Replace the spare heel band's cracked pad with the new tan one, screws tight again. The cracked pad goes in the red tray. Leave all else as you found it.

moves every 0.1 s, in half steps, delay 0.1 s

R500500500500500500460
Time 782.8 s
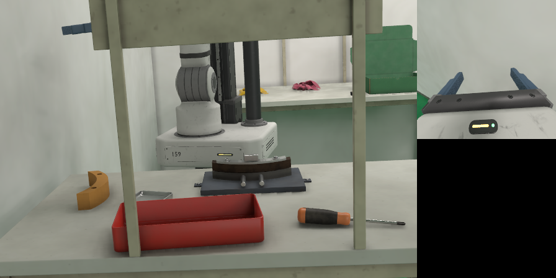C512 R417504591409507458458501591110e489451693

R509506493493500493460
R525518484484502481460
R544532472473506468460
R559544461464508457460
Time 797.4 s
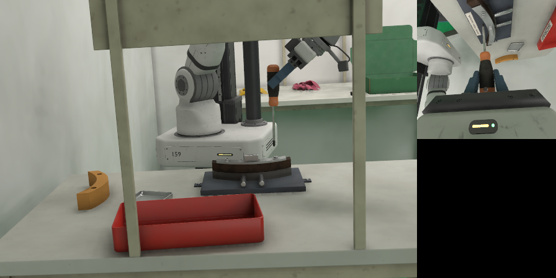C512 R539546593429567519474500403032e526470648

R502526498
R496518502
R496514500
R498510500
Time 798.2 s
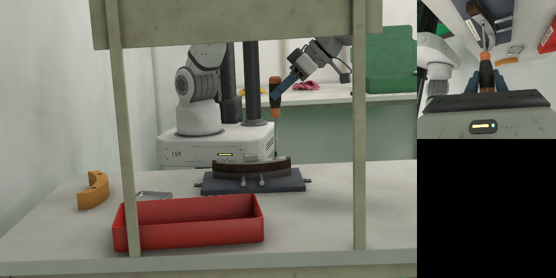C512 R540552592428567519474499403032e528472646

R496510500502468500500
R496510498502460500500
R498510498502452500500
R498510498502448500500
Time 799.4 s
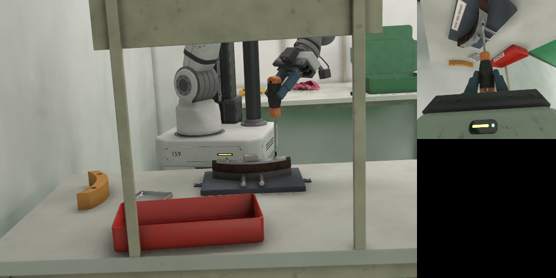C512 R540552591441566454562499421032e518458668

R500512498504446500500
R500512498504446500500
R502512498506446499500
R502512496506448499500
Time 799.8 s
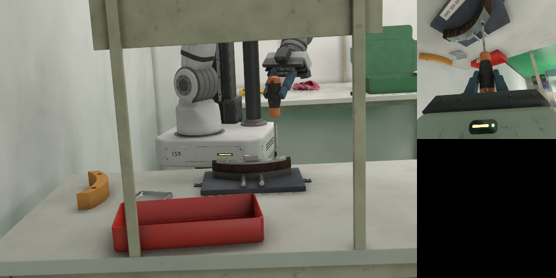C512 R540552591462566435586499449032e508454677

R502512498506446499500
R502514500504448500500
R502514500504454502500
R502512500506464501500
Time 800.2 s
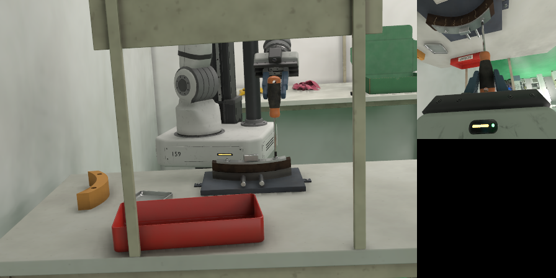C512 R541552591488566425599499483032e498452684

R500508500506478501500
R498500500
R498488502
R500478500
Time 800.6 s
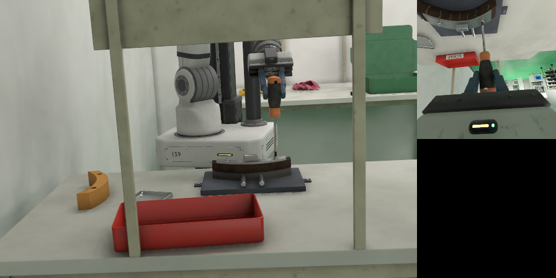C512 R541552591501566425600499501032e494451688

R498480502
R500490500
hold
hold
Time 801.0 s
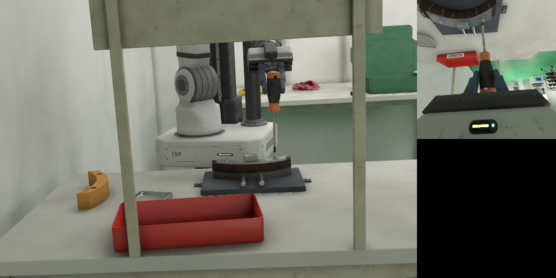C512 R541548591500567426600500500032e492451690

hold
R492486499502514498500
R482474498501528494500
R472474497501546492500
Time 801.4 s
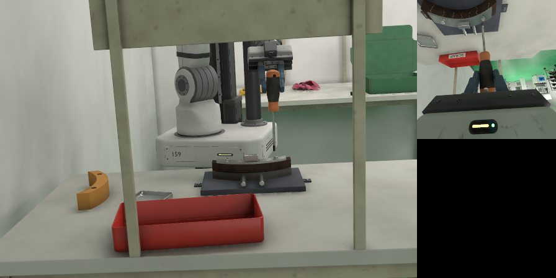C512 R540547591497568427600499495032e492451690

R464484497503558490500
R462494497503566490500
R462498499501570490500
R462500501501570490500
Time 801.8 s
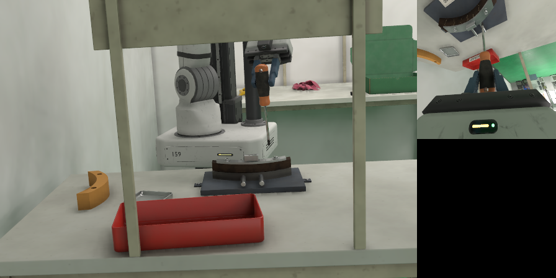C512 R533544590473570434589493456032e495451687

R464500501501570492500
R462500501501570494500
R464500503502570496500
R466500505502570498500
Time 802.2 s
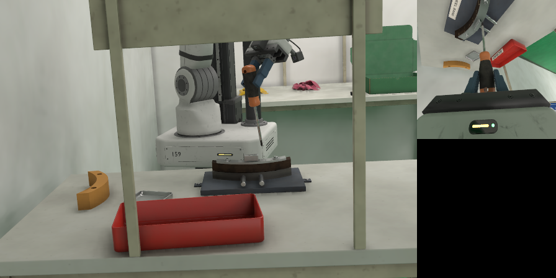C512 R525544590449573455557489419032e502453679

R468500505502570500500
R468500505502570500500
R470498507502570502500
R471498509504570504500
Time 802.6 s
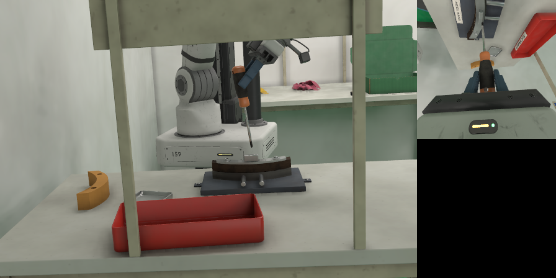C512 R519544591435574485512490401032e508456668

R473498508507570505500
R474498506509568505500
R476498506509566507500
R479500508511562509500
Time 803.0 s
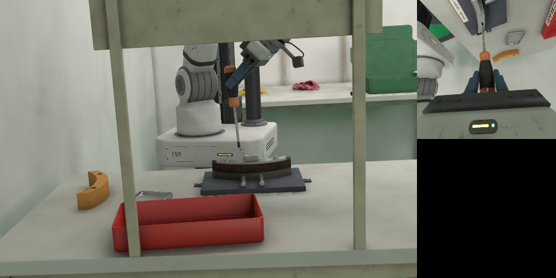C512 R513544593434572521465495407032e511461655

R481504508513556509500
R486512505511542507500
R490518503509528505500
R496514502
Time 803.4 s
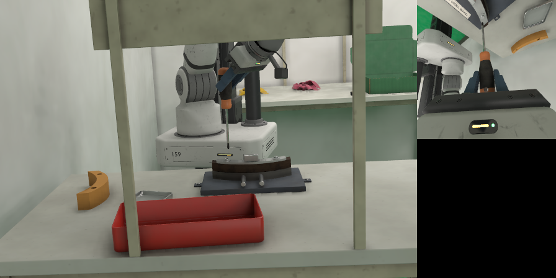C512 R510546594443566548435499424032e510467644

hold
hold
hold
hold
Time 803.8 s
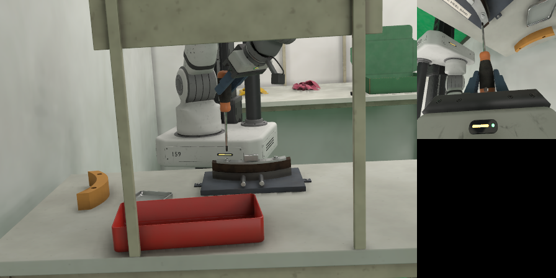C512 R509547594444565551432499427032e510468641

R500512496
R499524494
R496526496
R494520503
R496514504
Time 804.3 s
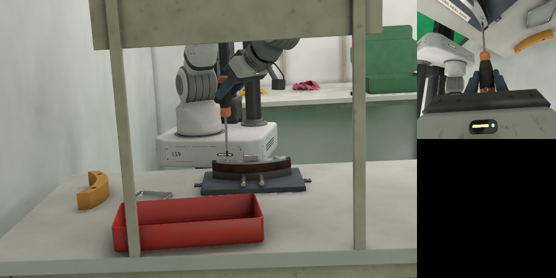C512 R509551593443565551432499426032e511469640

R498514504
hold
hold
hold
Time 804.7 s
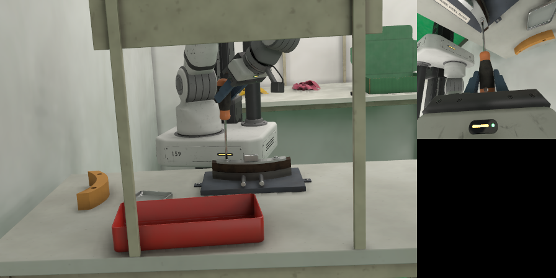C512 R509552594443565551432499426032e511469639

R498510500500492500500
R498510500500484500500
R498510498500470500500
R498510498500460498500
R496510498500452498500
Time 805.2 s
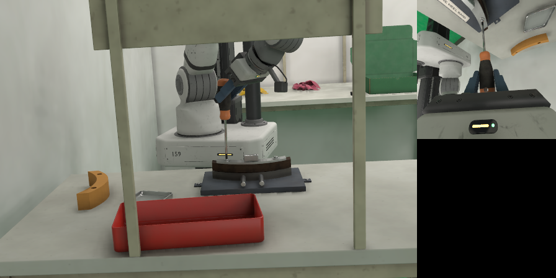C512 R509552593438565545440499420032e512469641

R496510498500448498500
R498510498500446498500
R498510496500446500500
R498508496500446500500
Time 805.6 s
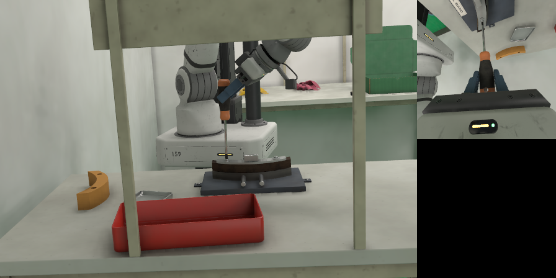C512 R509552593427565521471499404032e513464649

R498508496500446498500
R498510496502446498500
R498510496502446498500
R500510496502446498500
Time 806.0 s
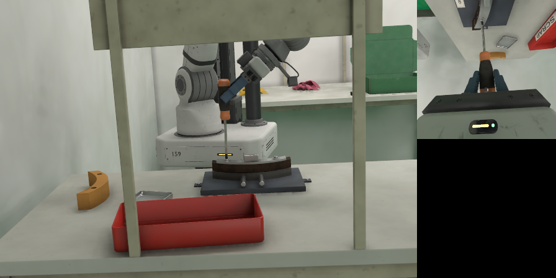C512 R509552593424565493508499400032e511460659

R500510496502446498500
R500510496502446498500
R500510496502446498500
R500510496502446498500
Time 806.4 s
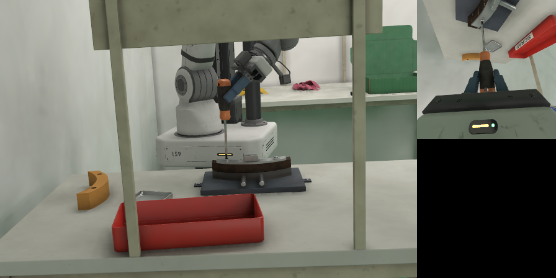C512 R509552593431564466543499410032e506455670

R500510496502444498500
R502510496502446498500
R502510496504448498500
R502512498504454500500
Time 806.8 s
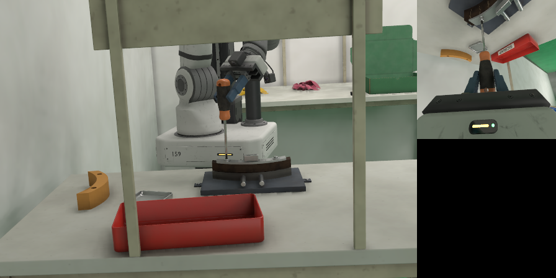C512 R509552592448564443573498432032e498452681

R502510500504464498500
R502506500504478498500
R500498498
R500486498
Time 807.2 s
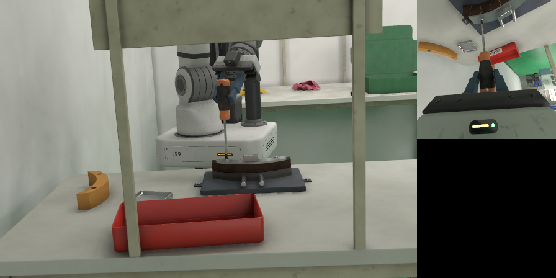C512 R509552592464564432588499452032e492451689

R500476500
R500478502
hold
hold
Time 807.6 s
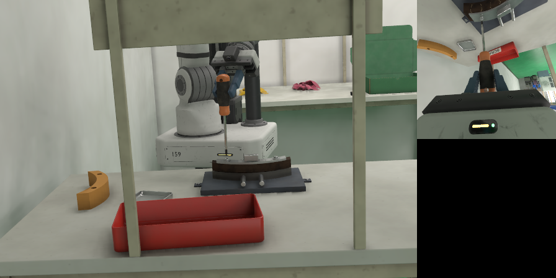C512 R509548592465565433588499453032e490451692

hold
hold
R503478492500506498500
R508462479503512492500
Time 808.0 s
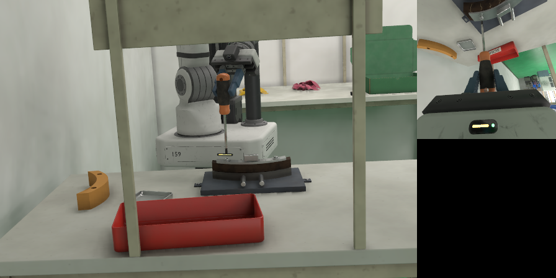C512 R509548592465565433588499453032e490451692

R520466454506528481500
R530488431509542471500
R541502416511550465500
R543506414511550461500
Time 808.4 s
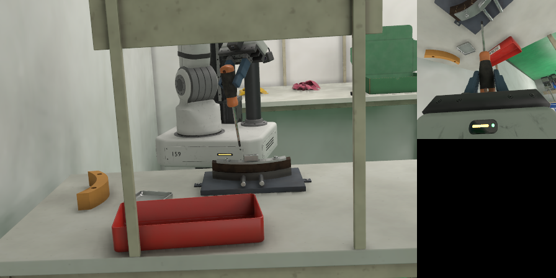C512 R514543582462574445575490435032e494451686

R543504418510550457500
R545504416510548455500
R549506413510546453500
R548506411510542451500
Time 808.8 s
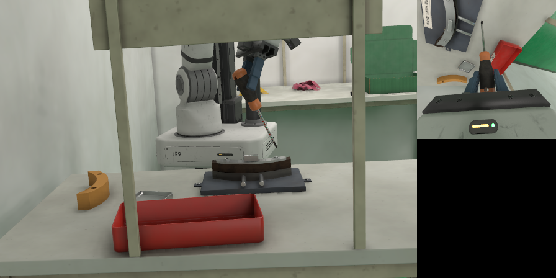C512 R523544565470588464543479412032e502456666

R550508411512540449500
R552514411513536447500
R552520411513532447500
R551524415512528449500
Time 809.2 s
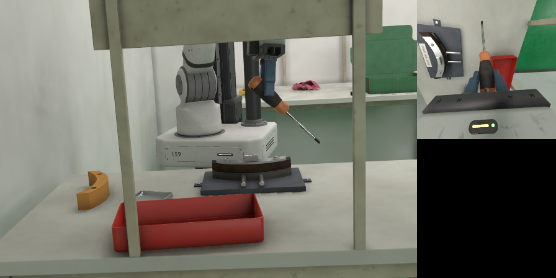C512 R534546547496597478510479403032e506464647

R549530419512522451500
R546538426510518453500
R540544432508516457500
R535548441507514461500
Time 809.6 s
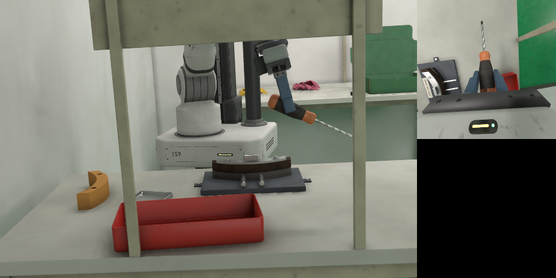C512 R543553531525596485489488401032e506475630

R532552451507510465500
R528556457505508469500
R523556462504506476500
R519556468502506480500
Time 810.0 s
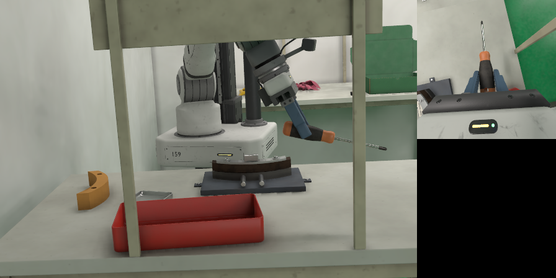C512 R550564521545588488480497402032e505487618

R516556474501506484500
R512556481501504486500
R509554483501504488500
R507554485501504490500
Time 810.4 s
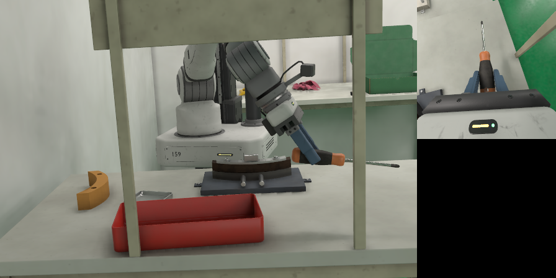C512 R553575516554583487477500403032e504496611

R507552489499502494500
R505550493498502496500
R504548496498502496500
R502548496
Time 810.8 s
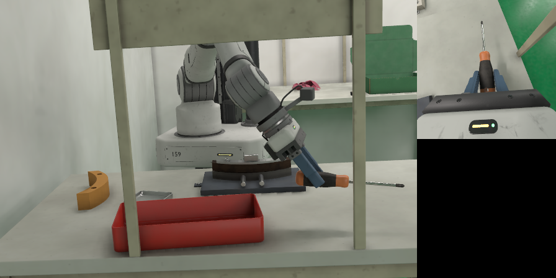C512 R554586514557581486475501403032e504502607

R502546496
R502544498
R502544500
R500542500498502500500
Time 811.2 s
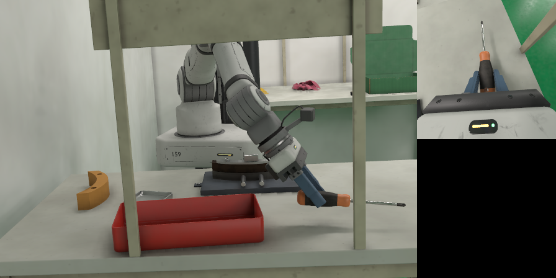C512 R554595513558580485474501403032e505507605

R500540500
R500534500
R500522502
R500508500
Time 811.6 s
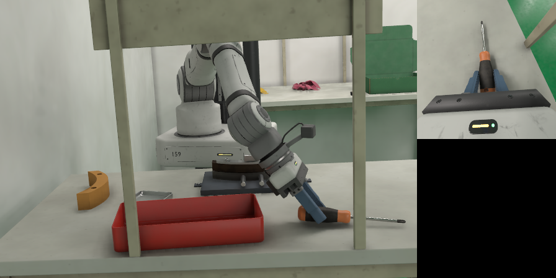C512 R554603513558580484473500404032e505511603

hold
hold
R500500500500500500518
hold
hold
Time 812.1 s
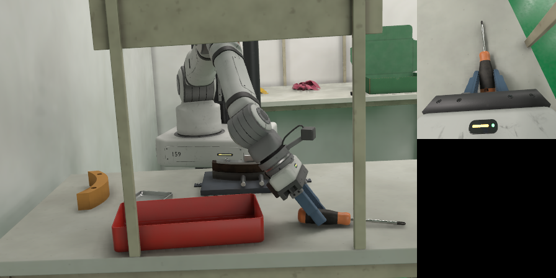C512 R554603513558580484473500404035e505512603

hold
hold
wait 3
R496486502
R488462505
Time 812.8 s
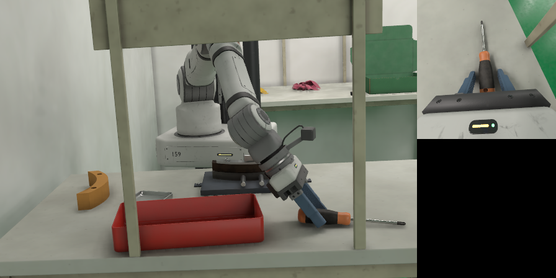C512 R554603513558580484473500404050e505512603

R479440516502500502500
R475430532507504505500
R477440560515508511500
R482462592522514520500
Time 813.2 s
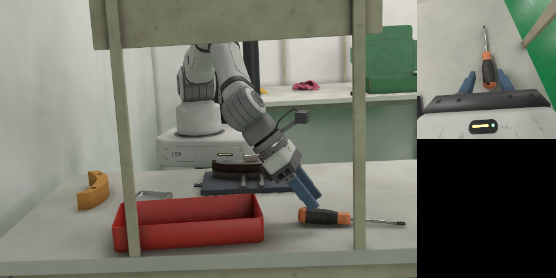C512 R551594516556581485472501404050e503503606

R486482616526516526500
R489490623527518528500
R487490622525518528500
R487490622521518528500
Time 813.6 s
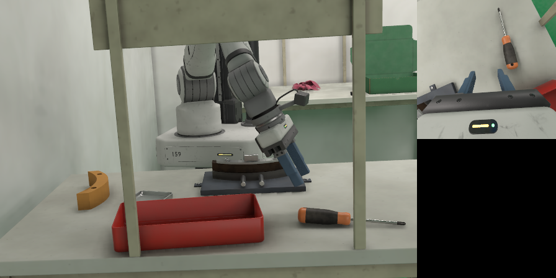C512 R547588536542590493461511408050e505487618

R487490622517516529500
R487488622513514529500
R487488620511512529500
R486488618506512528500
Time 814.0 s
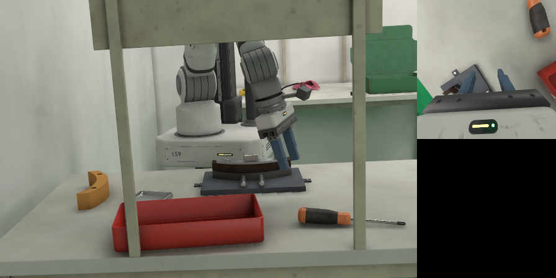C512 R544586560524597500449513415050e508474632

R486488616502510526500
R488488612500508524500
R490496591500506520500
R493512561499504514500
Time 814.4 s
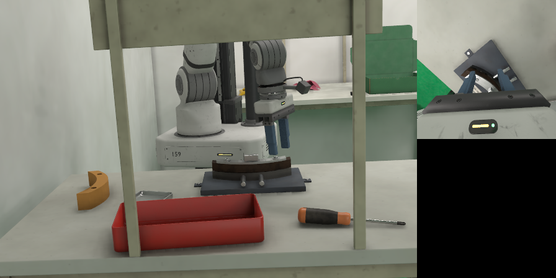C512 R541583583507600500441504419050e509464648

R497518530
R499512512
hold
hold
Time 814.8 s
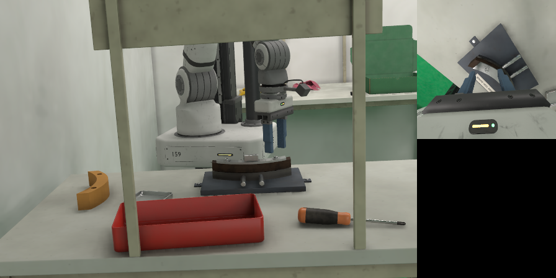C512 R540586592500600500439500420050e510462652

hold
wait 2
R500504500500500500466
R500508498
R500512498
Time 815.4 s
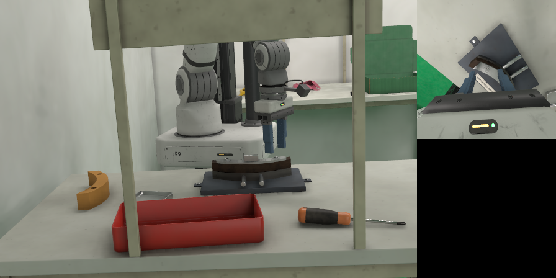C512 R540586592500600500439500420050e510462652

R502512498
R500512500
R500510500
R500510498
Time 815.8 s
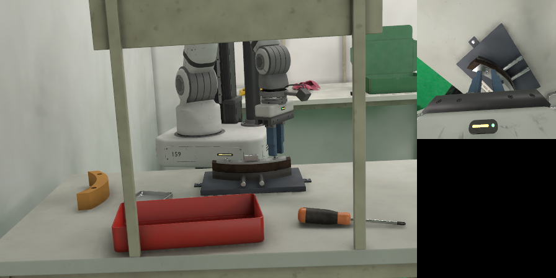C512 R540589592500600500439500420017e510463650

R500512498
R500510498
R500508500
hold
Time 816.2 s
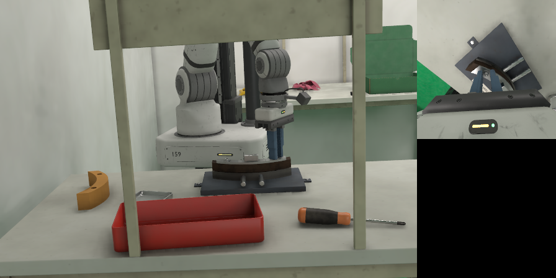C512 R540591591500600500439500420016e511464649

hold
R500504500500500502484
hold
hold
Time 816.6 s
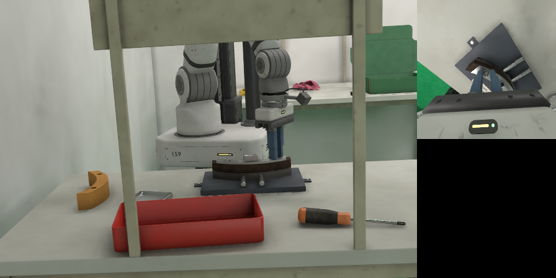C512 R540591591500600500439500420016e511464649

hold
hold
hold
R500504500500472500500
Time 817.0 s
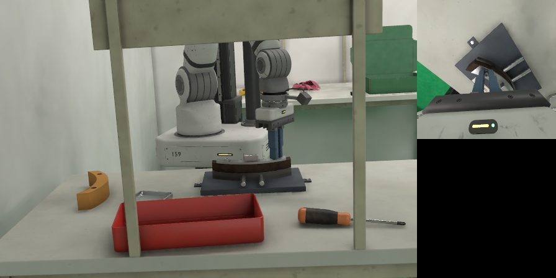C512 R540591591500600500439500420009e511464649

R500500500502426500500
R500498500502388500500
R500498500502372498500
R500498498500370498500
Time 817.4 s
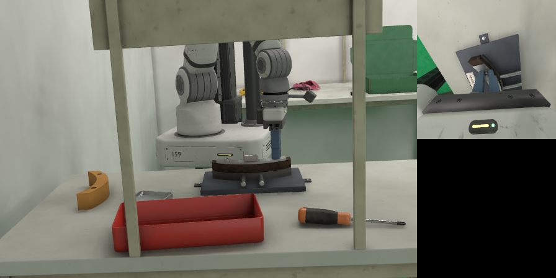C512 R541591591500600500489500401009e511464649

R500498498500370498500
R500498498500370500500
R500498498500370500500
R500498496500370500500
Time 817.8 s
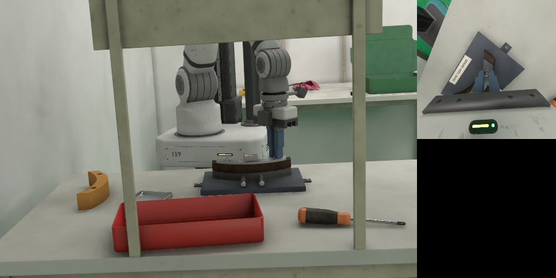C512 R540591592500600500571500429009e511464649

R500498496500370498500
R502498496500372498500
R502498496500372498500
R502498496500370498500
